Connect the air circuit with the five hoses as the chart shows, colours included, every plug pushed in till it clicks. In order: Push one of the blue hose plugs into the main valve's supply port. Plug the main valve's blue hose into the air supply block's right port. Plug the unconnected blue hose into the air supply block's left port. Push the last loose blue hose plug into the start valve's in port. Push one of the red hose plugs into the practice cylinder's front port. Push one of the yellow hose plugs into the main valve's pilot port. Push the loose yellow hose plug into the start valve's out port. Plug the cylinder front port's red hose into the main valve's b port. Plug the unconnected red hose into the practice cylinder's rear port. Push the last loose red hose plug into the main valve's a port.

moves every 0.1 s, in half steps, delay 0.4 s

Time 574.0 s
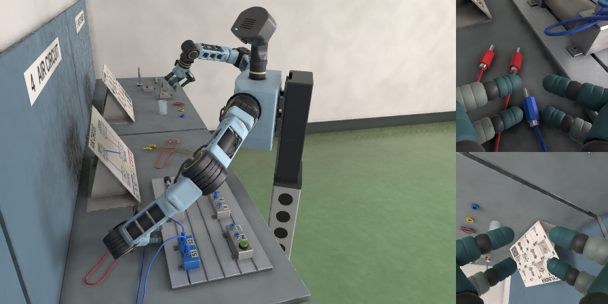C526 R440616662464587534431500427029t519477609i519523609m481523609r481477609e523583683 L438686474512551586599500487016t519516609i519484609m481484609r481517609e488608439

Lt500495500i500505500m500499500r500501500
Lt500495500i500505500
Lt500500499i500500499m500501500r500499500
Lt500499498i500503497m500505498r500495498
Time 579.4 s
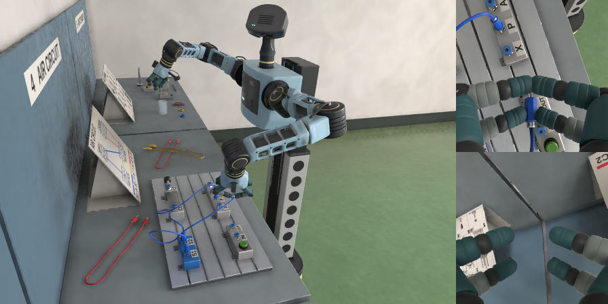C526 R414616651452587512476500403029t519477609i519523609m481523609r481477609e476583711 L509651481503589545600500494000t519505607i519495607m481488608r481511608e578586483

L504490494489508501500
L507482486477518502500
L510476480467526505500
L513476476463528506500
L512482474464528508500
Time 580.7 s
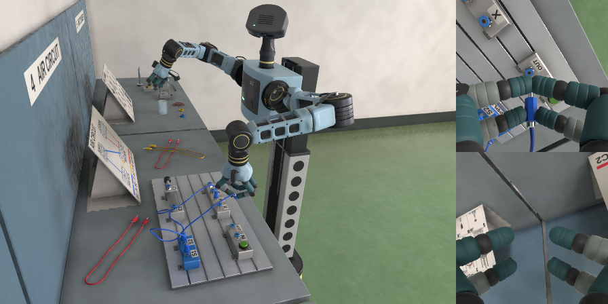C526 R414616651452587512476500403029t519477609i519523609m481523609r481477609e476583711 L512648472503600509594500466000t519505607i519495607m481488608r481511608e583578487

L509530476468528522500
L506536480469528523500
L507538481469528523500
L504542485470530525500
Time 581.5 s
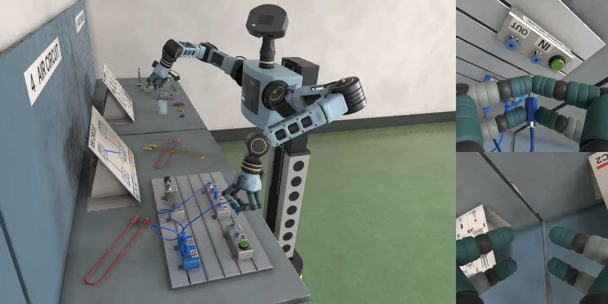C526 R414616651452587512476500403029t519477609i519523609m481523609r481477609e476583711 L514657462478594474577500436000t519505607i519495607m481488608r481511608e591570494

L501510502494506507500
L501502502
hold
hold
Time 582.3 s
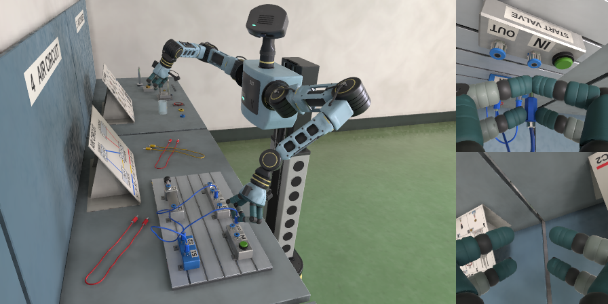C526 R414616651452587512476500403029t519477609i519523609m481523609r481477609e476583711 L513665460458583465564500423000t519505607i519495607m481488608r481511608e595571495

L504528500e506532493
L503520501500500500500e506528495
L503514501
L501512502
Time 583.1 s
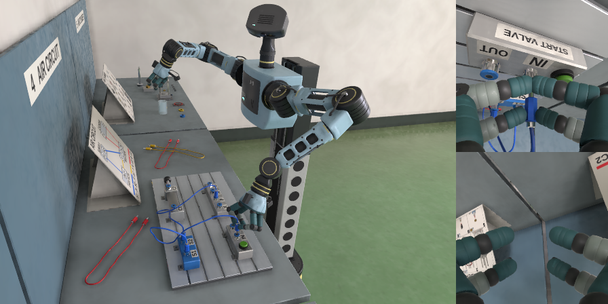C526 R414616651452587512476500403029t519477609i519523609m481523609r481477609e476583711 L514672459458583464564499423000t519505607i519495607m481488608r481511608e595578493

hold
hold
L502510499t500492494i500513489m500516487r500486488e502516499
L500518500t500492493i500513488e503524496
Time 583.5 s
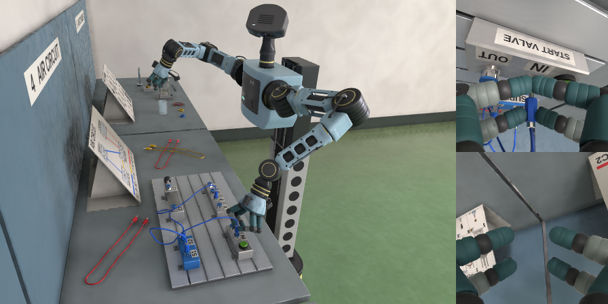C526 R414616651452587512476500403029t519477609i519523609m481523609r481477609e476583711 L514673459458583464564499423000t519505607i519495607m481488608r481510607e595579493

L500526500r500485488e499528494
L499528498m500516487e498524492
L498530496e493524490
L497530495r500486489e494526492
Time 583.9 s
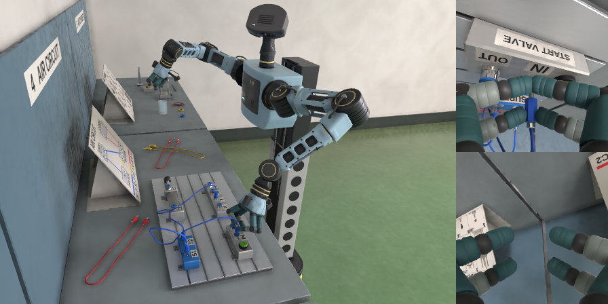C526 R414616651452587512476500403029t519477609i519523609m481523609r481477609e476583711 L514674459458583464564499423000t519505607i519495607m481488608r481510607e595579493

L498526496
L498522496m500515490r500486491
L501512497
L502502499
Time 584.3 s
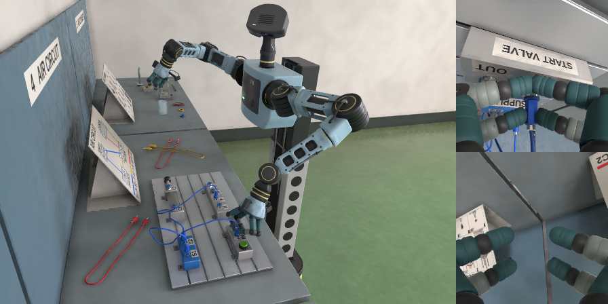C526 R415616652452587511476500403029t519477609i519523609m481523609r481477609e476583711 L514677459457583463564499423000t519505607i519495607m481488606r481510606e595583492

L504496498m500514491
L504490500
Le507502506
Lm500515489r500485490
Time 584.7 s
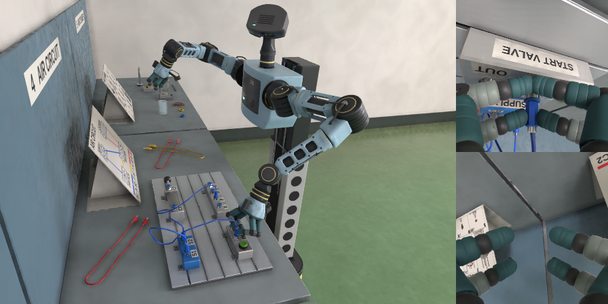C526 R415616652452587511476499403029t519477609i519523609m481523609r481477609e476583711 L514677459457583463564499423000t519505606i519495606m481489605r481511604e596585492

L500496500m500516488r500485489
Lr500485488
Lm500516487
hold
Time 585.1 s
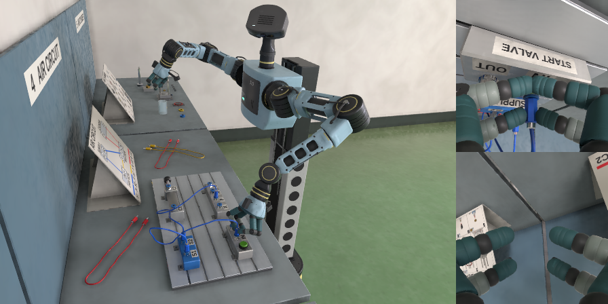C526 R414616651452587512476500403029t519477609i519523609m481523609r481477609e476584711 L514676459458583464564499423000t519505606i519495606m481488607r481510607e597584493

L501498502
hold
hold
hold
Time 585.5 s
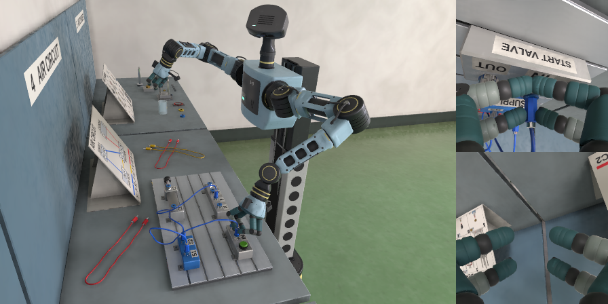C526 R414616651452587512476500403029t519477609i519523609m481523609r481477609e476583711 L514676459458583464564499423000t519505606i519495606m481488608r481510607e597584493

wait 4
Lt500492494i500512489r500486488
Lt500498497i500506494m500511492r500491493
Lt500507501i500495500m500501498r500500499
Lt500511502i500488502m500495501r500507501
Lt500511503i500488503m500494502r500507502
Lm500494502r500507502
Lm500497501r500503501
Lt500501500m500499500
L504494503
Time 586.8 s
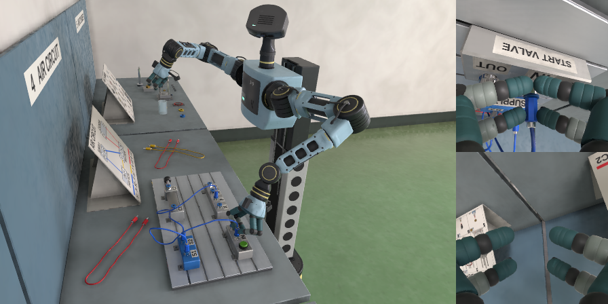C526 R414616651452587512476500403029t519477609i519523609m481523609r481477609e476583711 L514676459458583464564499423008t519513608i519488607m481485608r481514608e597584493

L511472508501500502500
L518442516
L529410524501500502500
L533390528
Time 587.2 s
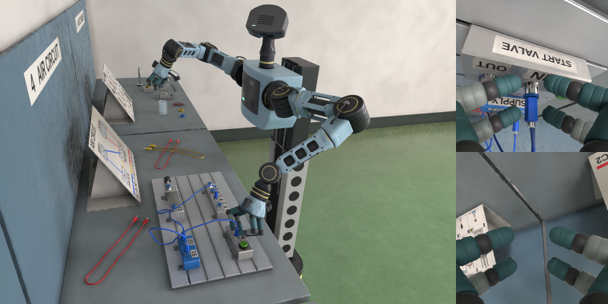C526 R414616651452587512476500403029t519477609i519523609m481523609r481477609e476583711 L514676459458583464564499423019t519518609i519483609m481481609r481518609e597584493

L537384531
L532396529
L522430518
L511466510
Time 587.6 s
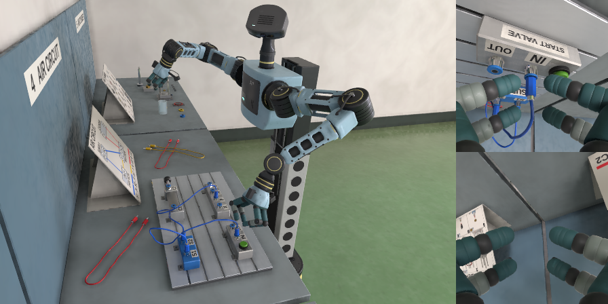C526 R414616651452587512476500403029t519477609i519523609m481523609r481477609e476583711 L517666461457583464564500423019t519518609i519483609m481482609r481518609e601580498

L504490503
hold
hold
hold
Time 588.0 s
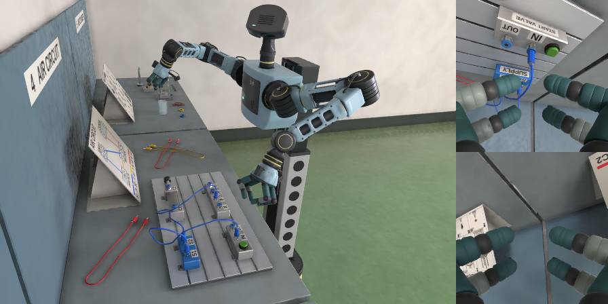C526 R414616651452587512476500403029t519477609i519523609m481523609r481477609e476583711 L522650466457583464564499423019t519518609i519482609m481482609r481518609e608568511

B500498498
B500491494
B499482487
L501496506500500500500 B499472480
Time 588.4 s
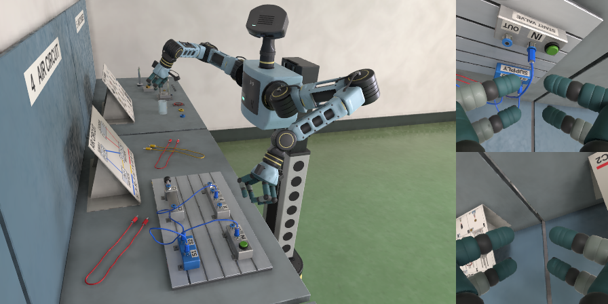C526 R414616651452587512476500403029t519477609i519523609m481523609r481477609e476583711 L522650466457583464564500423019t519518609i519482609m481482609r481518609e608568511

B499463474
B498455468
B497448463
B497441458
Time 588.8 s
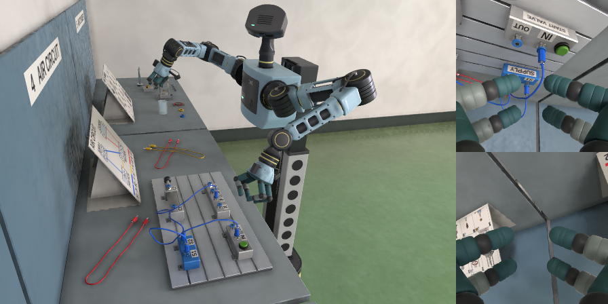C526 R414616658452587513474500403029t519477609i519523609m481523609r481477609e477583716 L517650470456583466562500421019t519518609i519482609m481482609r481518609e605568514

B497436455
B496433452
B496430450
B496428449
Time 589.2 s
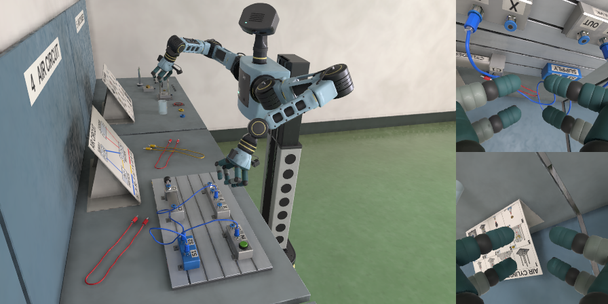C526 R415616696454587518463500407029t519477609i519523609m481523609r481477609e484584748 L497650498453583471553500415019t519518609i519482609m481482609r481518609e588568532

B496428449
B495430450
B496433452
B496436454
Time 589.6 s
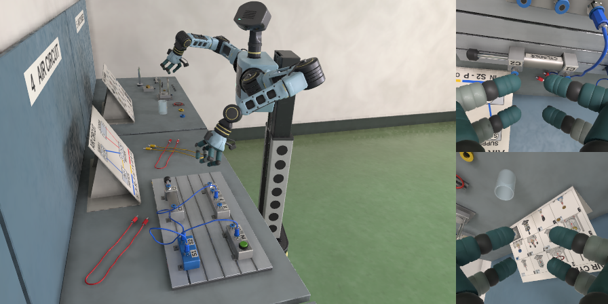C526 R423616743457587524450500413029t519477609i519523609m481523609r481477609e498583784 L475650535449583478540500408019t519518609i519482609m481482609r481518609e571568556

B497441458
B497447462
B498454468
B498462473
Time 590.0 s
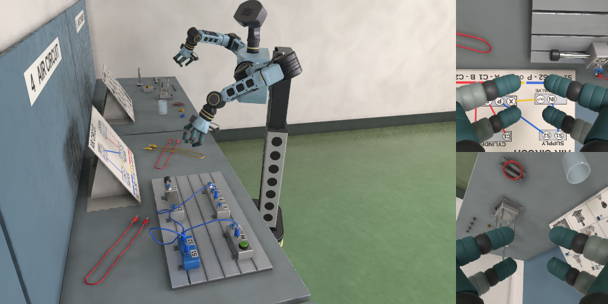C526 R435616783460587529440500420029t519477609i519523609m481523609r481477609e512583810 L462649570447583484528500404019t519518609i519482609m481482609r481518609e560568575

B499471479
B500480485
B500489493
hold
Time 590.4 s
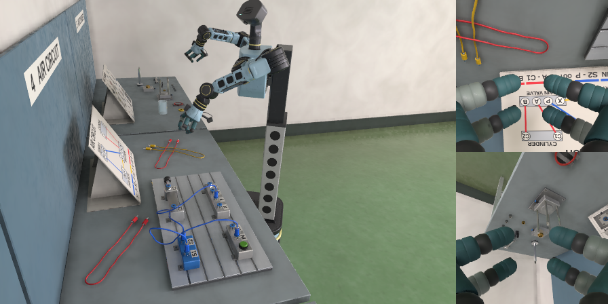C526 R450616818464587533432499427029t519477609i519523609m481523609r481477609e533583840 L453649604445583490517500402019t519518609i519482609m481482609r481518609e550568600

hold
hold
hold
hold
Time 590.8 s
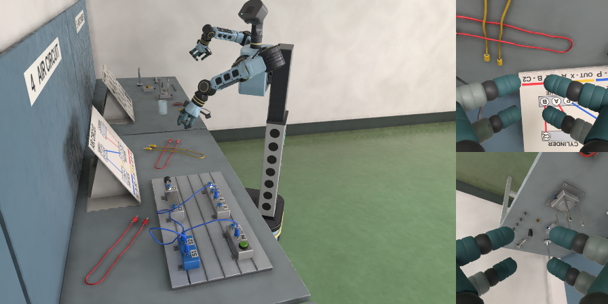C526 R454616826465587535430499429029t519477609i519523609m481523609r481477609e538583846 L451649612445583492515500401019t519518609i519482609m481482609r481518609e548568606

hold
hold
hold
hold
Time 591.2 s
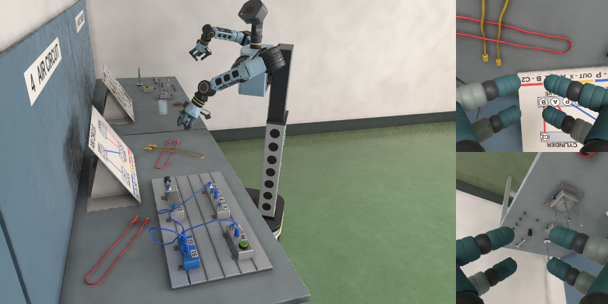C526 R454616825465587535430500429029t519477609i519523609m481523609r481477609e538583845 L451650611445583492515500401019t519518609i519482609m481482609r481518609e548568606

L498502496501498498500
L489506491504492493500
L474514485510484485500e444500479
L456524483516472477500e413504471
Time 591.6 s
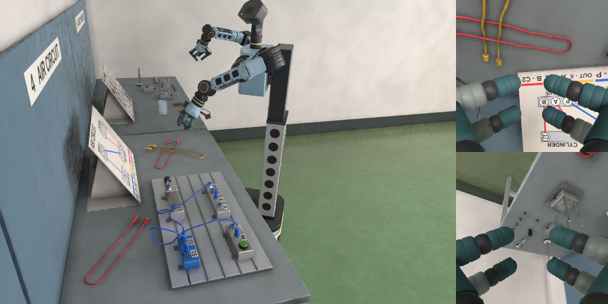C526 R454616825465587535430500429029t519477609i519523609m481523609r481477609e538583845 L451650611445583492515500401019t519518609i519482609m481482609r481518609e548568606

L440536493526462469500e385514467
L428548514534454463500e364534467
L423560547548446457500e353556472
L428570582562440450500e352582481
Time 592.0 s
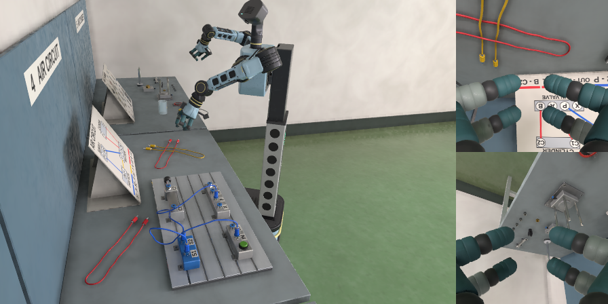C526 R454616826465587535430500429029t519477609i519523609m481523609r481477609e538583846 L449651610450586492520502402019t519518609i519482609m481482609r481518609e545568604

L441576614575434442500e360608493
L458574638585432434500e381632505
L477564646593432430500e405642516
L492550639595434429500e434642523
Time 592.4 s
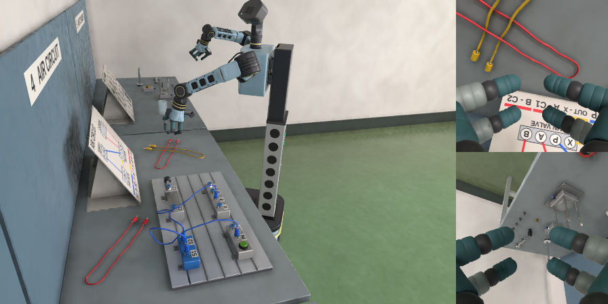C526 R454616825465587535430500429029t519477609i519523609m481523609r481477609e538583846 L435662615476597505552517416019t519518609i519482609m481482609r481518609e517576598

L502536616592440431500e461636529
L508524589582448439500e480620530
L511514560569458450500e496600528
L509508537549470466500e503572521
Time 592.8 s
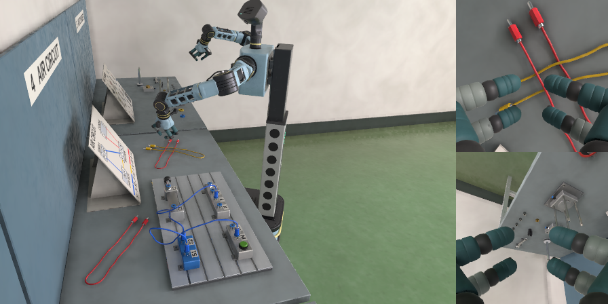C526 R454616825465587535430500429029t519477609i519523609m481523609r481477609e538584846 L430672636501590543584523451019t519518609i519482609m481482609r481518609e502593599

L507504519531482479500
hold
hold
hold
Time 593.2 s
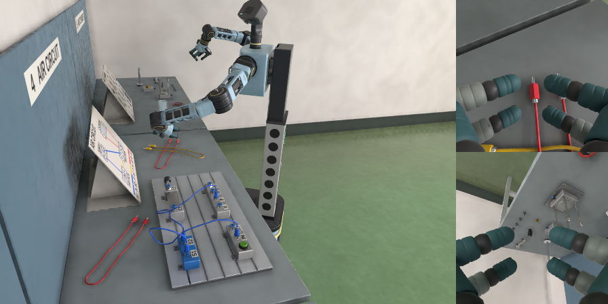C526 R454616825465587535430500429029t519477609i519523609m481523609r481477609e538583846 L431676652509555583599503487019t519518609i519482609m481482609r481518609e497616604

L504510512m500501500r500499500
L506520521499498502500t500499500
L507532526
L506536523m500501500r500499500
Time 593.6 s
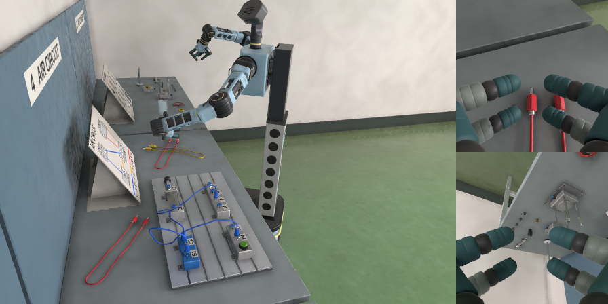C526 R454616825465587535430500429029t519477609i519523609m481523609r481477609e538584846 L431676653508550586600499491019t519518609i519482609m481482609r481518609e498618605

L503534517501498503500
L502528511
L498518506
L491510503
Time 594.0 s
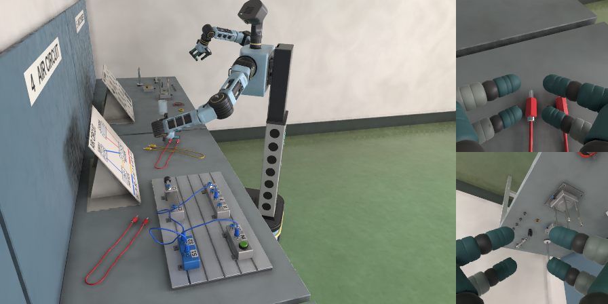C526 R454616825465587535430500429029t519477609i519523609m481523609r481477609e538584846 L432680656507550586600500492018t519517609i519482609m481482609r481518609e498620605

L486504503
L482504502
L484504502
L489506502
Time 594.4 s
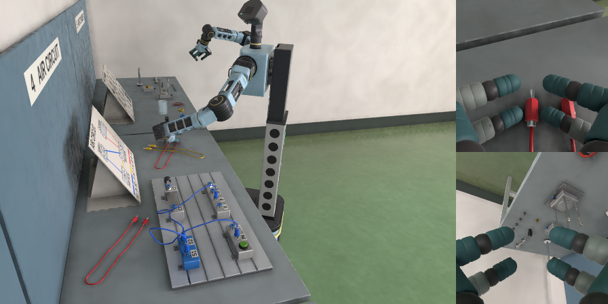C526 R454616825465587535430500429029t519477609i519523609m481523609r481477609e538584846 L431684658506550587600501492018t519517609i519482609m481483609r481517609e497624608

L494506501
L500506500
hold
L503504499
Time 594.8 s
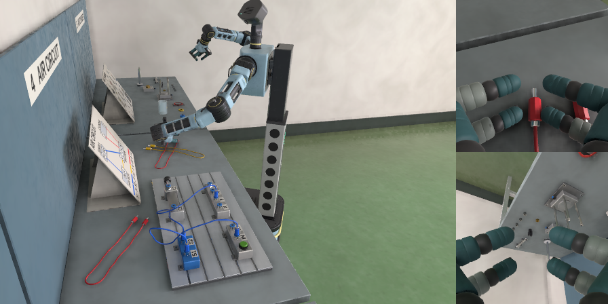C526 R454616826465587535430500429029t519477609i519523609m481523609r481477609e538584846 L428685659506550586600501492018t519517609i519482609m481483609r481517609e495626610

Lt500495500i500505500m500505500r500495500
hold
Lt500495500i500505500m500505500
Lt500495500i500505500m500505500
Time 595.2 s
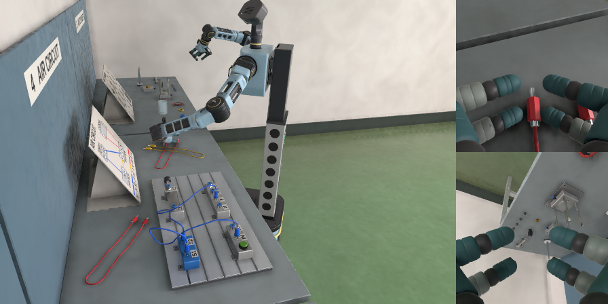C526 R454616826465587535430500429029t519477609i519523609m481523609r481477609e538584846 L428686659506550586600501492018t519517609i519482609m481483609r481517609e494626610

Lt500495500i500505500m500499500r500501500
Lt500495500i500505500m500499500
Lt500495500i500505500
L503504499i500505500
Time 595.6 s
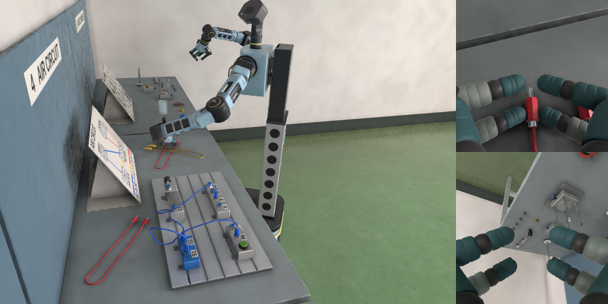C526 R454616826465587535430500429029t519477609i519523609m481523609r481477609e538584846 L428686659506550586600501492007t519511609i519488609m481487609r481514609e494626610

Lt500499498i500503497m500504498r500496498
Lt500496495i500507493m500509494r500491495
Lt500493492i500512488m500514490r500486490
Lt500492493i500512489m500514490r500486490
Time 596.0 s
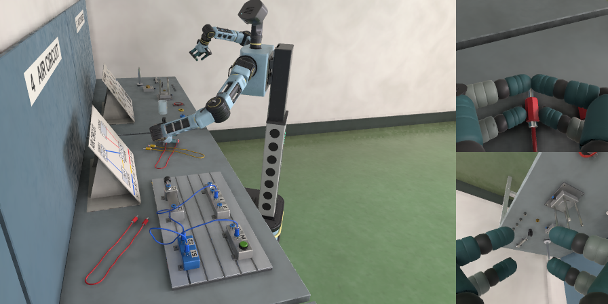C526 R454616826465587535430500429029t519477609i519523609m481523609r481477609e538584846 L428686659506550586600501492000t519506610i519493610m481487609r481514608e494626610

hold
Lm500513490
hold
L503494499498502499500
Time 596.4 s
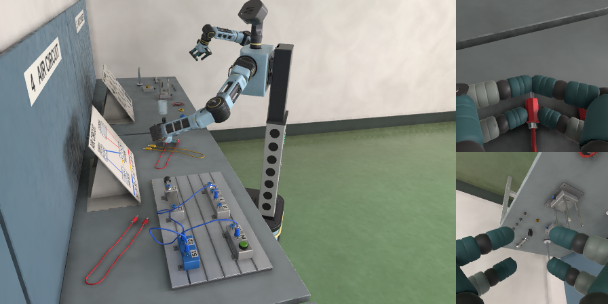C526 R454616826465587535430500429029t519477609i519523609m481523609r481477609e538584846 L428686659506550586600501492000t519505607i519494607m481489608r481512607e494627610

L504480498493508500500
L504458493487514501500
L508436488481522504500
L509424482478526504500
L512422474475526505500
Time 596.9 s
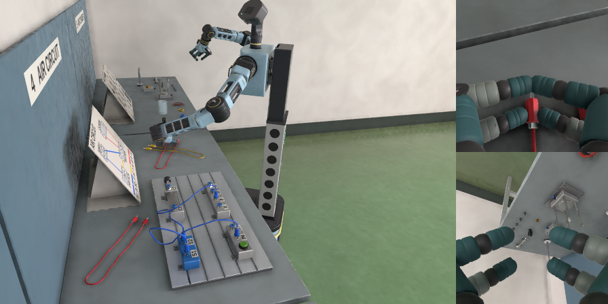C526 R454616826465587535430500429029t519477609i519523609m481523609r481477609e538584846 L428685659507551585600500491000t519505607i519495607m481489608r481512607e494626610

L511438473479522503500
L508462481
hold
L503494499500502500500
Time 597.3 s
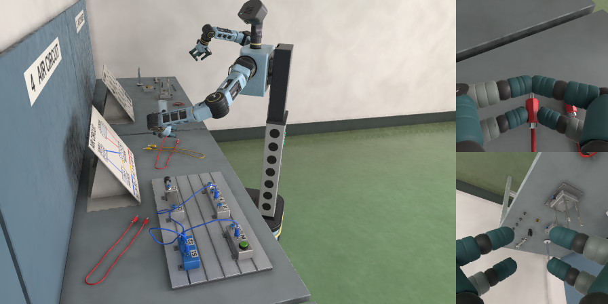C526 R454616825465587535430500429029t519477609i519523609m481523609r481477609e538584846 L429676656515560578598501480000t519505607i519495607m481489608r481512607e493620607

hold
hold
hold
L509476479491510503500
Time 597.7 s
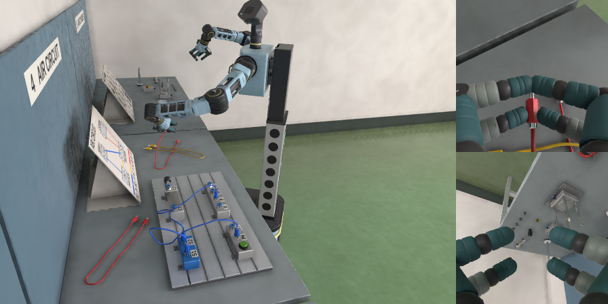C526 R454616825465587535430500429029t519477609i519523609m481523609r481477609e538584846 L430670653521566572596500472000t519505607i519495607m481489608r481512607e493615606

L514452457481520507500
L519434431473528511500
L521432415469530513500
L523436400468532515500
L526442390468532515500
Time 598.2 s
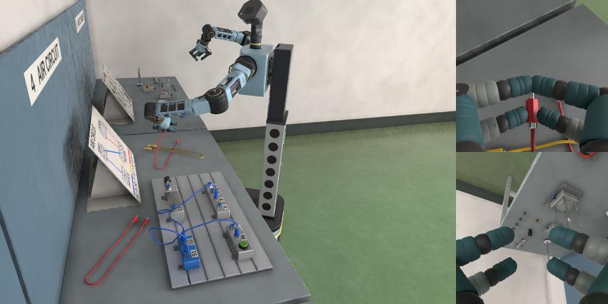C526 R454616825465587535430500429029t519477609i519523609m481523609r481477609e538584846 L431667651523569569595501468000t519505607i519495607m481489608r481512607e493612605

L528448382467530517500
L530456376469528518500
L530462371469528518500
L530470369472526517500
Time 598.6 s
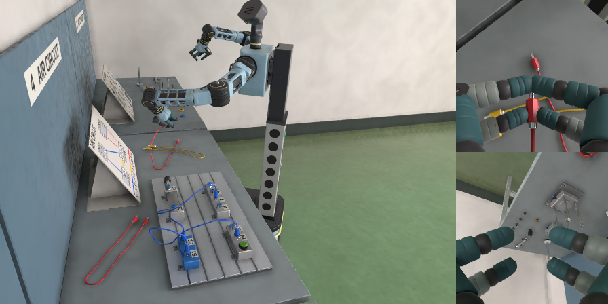C526 R454616826465587535430500429029t519477609i519523609m481523609r481477609e538584846 L434656635527582551588502452000t519505607i519495607m481489608r481512607e496603601

L528474367473524518500
L527480369475522519500
L528486367474522521500
L528490367476522522500
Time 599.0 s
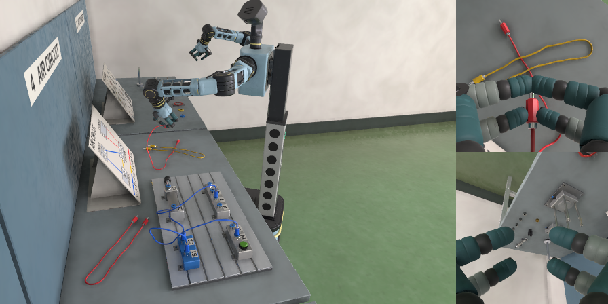C526 R454616825465587535430500429029t519477609i519523609m481523609r481477609e538584846 L438651616524591534580501440000t519505607i519495607m481489608r481512607e500594599

L527492366476520522500
L527496366477518523500
L527500366477518523500
L525504365476518525500
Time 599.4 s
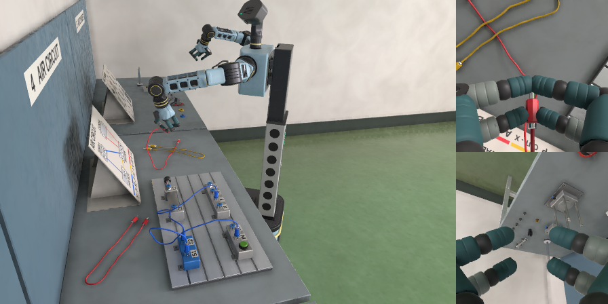C526 R454616825465587535430500429029t519477609i519523609m481523609r481477609e538584846 L442648591516597517570501429000t519505607i519495607m481489608r481511607e507580598

L525510365475518527500
L525514365476516529500
L524518367474514531500
L523522369475514534500
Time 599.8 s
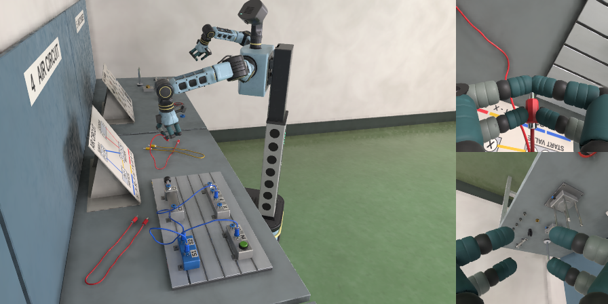C526 R454616825465587535430500429029t519477609i519523609m481523609r481477609e538584846 L446648568503600504562501422000t519505607i519495607m481489607r481511607e511576599

L522530373474514536500
L519536381474514538500
L516540397473510540500
L511542416473508540500
